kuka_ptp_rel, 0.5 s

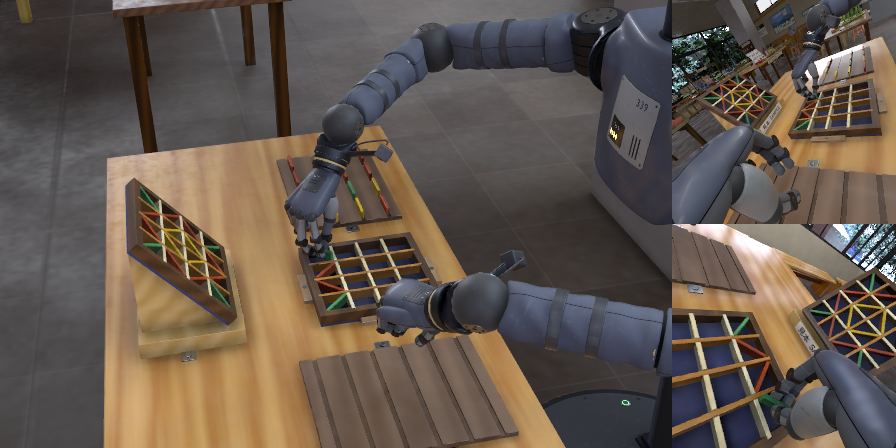R joints 77 43 -87 89 79 -43 8, 612 -127 36, -1 9 -100, 76 65 5, 1, tips 15 38 124, 24 53 126, 6 54 125, -10 43 56, -22 42 51. L joints 58 62 -62 98 111 -48 -32, 541 203 93, -1 -34 -94, -58 77 -27, 24, tips 15 -27 124, 24 -66 125, 6 -66 126, -10 -40 66, -21 -39 60. Torso joints 623. Base. Camera 832 1222 929, -16 -84 -53, -98 20 -3

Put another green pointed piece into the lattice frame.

R: PTP_REL {A1 0.16, A2 -0.17, A3 -0.88, A4 1.50, A5 -4.60, A6 0.00, A7 3.12}
R: GRIP(0.0)
L: GRIP(23.7)
